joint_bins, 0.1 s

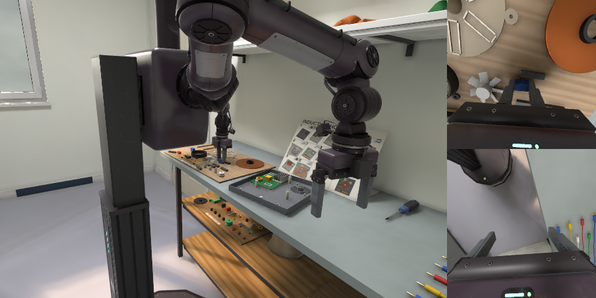R joints 53 133 -63 126 -74 18 -164, 201 -520 213, 0 0 -100, 97 -25 0, 110. L joints 96 54 -123 93 -62 2 -42, 477 324 30, 0 0 -100, 16 -99 0, 29. Torso joints 760. Base. Camera -277 -779 466, 55 79 -27, 82 -56 2

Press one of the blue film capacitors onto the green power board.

128 128 128 128 128 128 128 255 130 127 130 130 125 129 131 2 128 128 128 128
